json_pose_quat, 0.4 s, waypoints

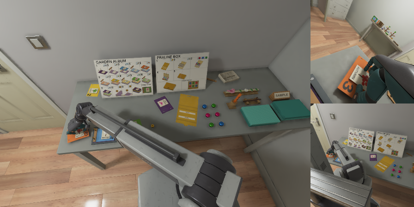R 446 599 17, 0 0 -100, -25 97 0, 20, tips 16 20 106, 16 77 105, 7 32 71, -8 28 65, -17 31 57. Base. Camera 25 164 864, 57 -7 -82, -12 -99 0
{"arm": {"position": [0.446, 0.599, 0.017], "rotation": [0.001, -0.125, 0.992, 0.000], "gripper": 0.020, "thumb": [0.016, 0.020, 0.106], "index": [0.016, 0.077, 0.105], "middle": [0.007, 0.032, 0.071], "ring": [-0.008, 0.028, 0.065], "little": [-0.017, 0.031, 0.057]}, "base": [0.000, 0.000, 0.000]}

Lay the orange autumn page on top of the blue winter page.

{"arm": {"position": [0.447, 0.600, 0.029], "gripper": 0.005, "thumb": [0.016, 0.026, 0.104], "index": [0.017, 0.071, 0.104], "middle": [0.007, 0.032, 0.070], "ring": [-0.008, 0.029, 0.064]}}
